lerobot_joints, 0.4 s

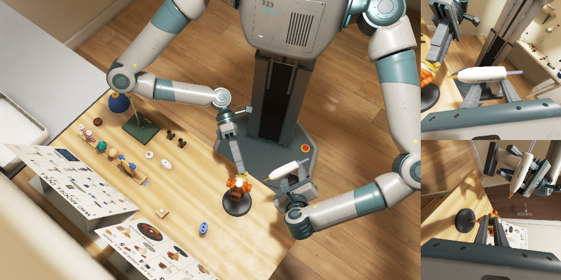R joints 42 39 -112 128 -41 -65 -165, 429 -26 157, 74 54 -41, 47 2 88, 14. L joints 61 32 -90 85 -59 97 -75, 391 136 196, -84 -21 -50, -49 67 55, 48. Torso joints 869. Base. Camera 978 92 1423, -44 -18 -88, -32 95 -3
{"right_j1.pos": 42.0, "right_j2.pos": 38.8, "right_j3.pos": -111.6, "right_j4.pos": 128.0, "right_j5.pos": -40.8, "right_j6.pos": -65.4, "right_j7.pos": -164.5, "right_grip.pos": 11, "left_j1.pos": 61.1, "left_j2.pos": 31.9, "left_j3.pos": -90.1, "left_j4.pos": 84.8, "left_j5.pos": -58.6, "left_j6.pos": 97.4, "left_j7.pos": -75.1, "left_grip.pos": 38, "t1.pos": 868.9, "forward.pos": 0.0, "left.pos": 0.0, "turn_left.pos": 0.0}

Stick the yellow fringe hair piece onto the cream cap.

{"right_j1.pos": 43.9, "right_j2.pos": 49.3, "right_j3.pos": -113.2, "right_j4.pos": 132.4, "right_j5.pos": -43.1, "right_j6.pos": -60.5, "right_j7.pos": -163.1, "right_grip.pos": 4, "left_j1.pos": 60.1, "left_j2.pos": 27.5, "left_j3.pos": -86.8, "left_j4.pos": 68.7, "left_j5.pos": -60.6, "left_j6.pos": 96.2, "left_j7.pos": -90.9, "left_grip.pos": 37, "t1.pos": 869.1, "forward.pos": 0.0, "left.pos": 0.0, "turn_left.pos": 0.0}
